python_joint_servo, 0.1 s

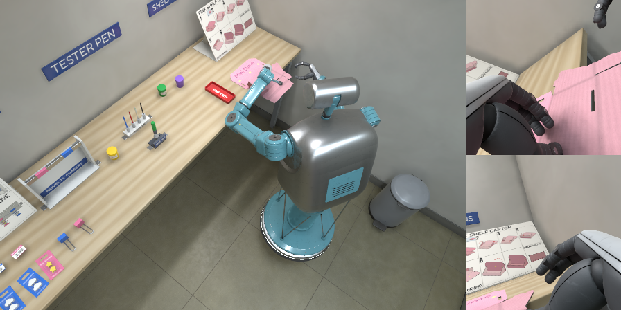R joints 32 15 2 109 61 -36 20, 657 -180 858, 49 82 -28, 82 -33 48, 48, tips 15 15 125, 21 78 126, 4 78 126. L joints 82 17 -53 94 35 -71 31, 681 7 842, 25 -13 -96, -85 45 -28, 20, tips 15 -30 124, 21 -65 125, 4 -66 125. Torso joints 110. Base. Camera -481 756 2143, 48 -24 -84, -37 -93 5
right.servo_j([0.559, 0.266, 0.036, 1.903, 1.065, -0.623, 0.353])
right.gripper.move(0.048)
right.move_thumb(0.015, 0.015, 0.125)
right.move_index(0.021, 0.078, 0.126)
right.move_middle(0.004, 0.078, 0.126)
left.servo_j([1.435, 0.290, -0.929, 1.636, 0.604, -1.243, 0.547])
left.gripper.move(0.020)
left.move_thumb(0.015, -0.030, 0.124)
left.move_index(0.021, -0.065, 0.125)
left.move_middle(0.004, -0.066, 0.125)
torso.move(0.110)
base.move(0.000, 0.000, 0.000)

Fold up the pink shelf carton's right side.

right.servo_j([0.544, 0.269, 0.028, 1.875, 1.139, -0.571, 0.290])
left.servo_j([1.425, 0.288, -0.935, 1.627, 0.595, -1.232, 0.547])
left.gripper.move(0.024)
left.move_thumb(0.015, -0.026, 0.125)
left.move_middle(0.004, -0.065, 0.125)
